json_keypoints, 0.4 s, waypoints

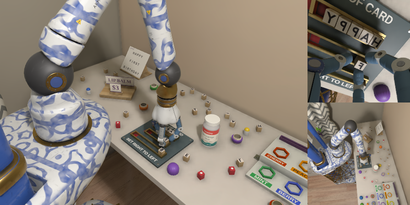R 272 -226 764, -1 0 -100, -40 -92 0, 24, tips 0 -20 146, 18 10 146, -18 10 146. Base. Camera -340 -463 1361, 75 34 -56, 42 -91 0
{"arm": {"points": [272.6, -226.4, 884.1, 280.6, -205.9, 764.0, 262.9, -246.7, 764.1], "thumb": [0.0, -19.9, 145.8], "index": [18.2, 9.6, 146.2], "middle": [-17.7, 9.6, 145.9]}, "base": [0.0, 0.0, 0.000]}

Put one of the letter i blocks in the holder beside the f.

{"arm": {"points": [305.5, -231.6, 919.4, 312.6, -209.5, 799.3, 297.1, -253.6, 799.4], "thumb": [0.0, -21.5, 146.2], "index": [18.5, 10.8, 146.2], "middle": [-18.5, 10.4, 146.9]}, "base": [0.2, 0.1, 0.000]}
